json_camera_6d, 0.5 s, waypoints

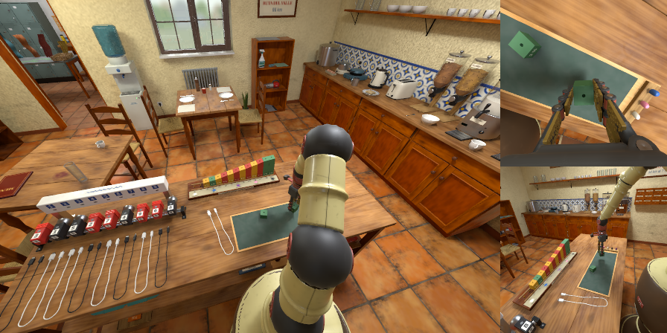R 243 220 1016, 1 73 68, 75 -46 48, 39. Base. Camera 947, 0 -73 -68
{"arm": {"position": [0.243, 0.220, 1.016], "rotation": [-0.666, -0.504, 0.549, 0.746, -0.458, 0.484], "gripper": 0.039}, "base": [0.000, 0.000, 0.000]}

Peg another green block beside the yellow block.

{"arm": {"position": [0.060, 0.125, 1.012], "rotation": [-0.882, -0.318, 0.347, 0.471, -0.604, 0.643], "gripper": 0.000}, "base": [0.000, 0.000, 0.000]}
